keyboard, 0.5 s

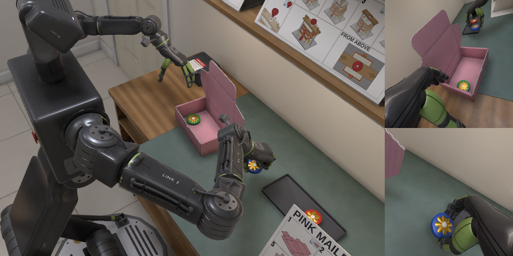R 199 1008 805, 0 100 0, 95 0 32, 45, tips 14 15 124, 25 77 126, 6 73 124, -10 41 57, -22 41 51. L -73 940 1158, -7 97 -24, -96 0 27, 96, tips 15 11 123, 21 -104 124, 4 -105 126, -13 -106 122, -28 -104 103. Base. Camera 1893, -1 72 70, 100 1 0

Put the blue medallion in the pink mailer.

R> a85 r21 w77 q4 x15 ring -1 3 -1
